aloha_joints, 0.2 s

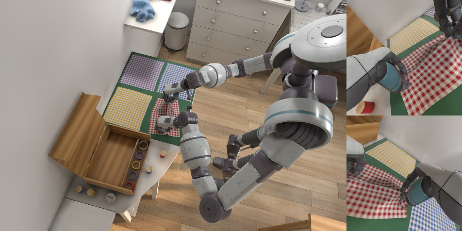R joints 36 28 -41 120 9 -87 46, 590 -63 70, 0 1 -100, 100 4 0, 0, tips 24 56 150, 30 73 153, 5 59 153. L joints 40 41 -54 121 9 -82 66, 565 118 21, 0 0 -100, -100 -9 0, 15, tips 22 -42 153, 30 -87 154, 5 -68 155. Torso joints 521. Base. Camera 440 741 1328, 7 -49 -87, -95 -29 9
[0.703, 0.714, -0.951, 2.111, 0.160, -1.428, 1.150, 0.13, 0.022, -0.042, 0.153, 0.030, -0.087, 0.154, 0.005, -0.068, 0.155, 0.630, 0.487, -0.723, 2.102, 0.155, -1.525, 0.805, 0.00, 0.024, 0.056, 0.150, 0.030, 0.073, 0.153, 0.005, 0.059, 0.153, 0.521, 0.000, 0.000, 0.000]

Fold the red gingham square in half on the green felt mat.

[0.701, 0.714, -0.951, 2.106, 0.161, -1.425, 1.152, 0.10, 0.022, -0.046, 0.153, 0.030, -0.087, 0.154, 0.006, -0.068, 0.154, 0.632, 0.486, -0.723, 2.101, 0.156, -1.526, 0.804, 0.00, 0.025, 0.073, 0.142, 0.029, 0.060, 0.148, 0.006, 0.052, 0.149, 0.521, 0.000, 0.000, 0.000]
